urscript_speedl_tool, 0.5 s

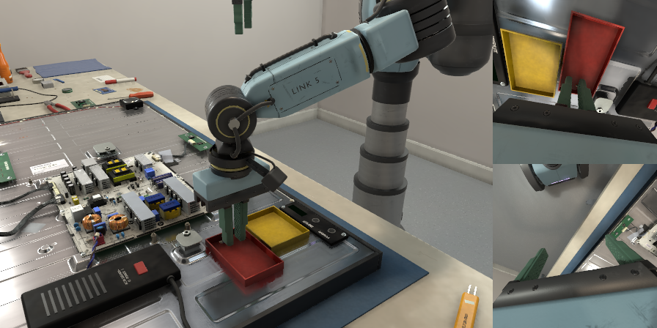R -11 141 1171, 0 100 0, -20 0 -98, 110. L -30 394 562, -1 100 1, -83 0 -56, 13. Camera 1245, -1 43 90, 100 3 0

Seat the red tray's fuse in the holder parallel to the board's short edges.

speedl(in_tool([0.000, 0.000, 0.000, 0.00, 0.00, 0.00]), a=5) # right
rq_move(0) # right
speedl(in_tool([0.006, -0.017, -0.002, 0.00, 0.00, 0.00]), a=5) # left
rq_move(226) # left
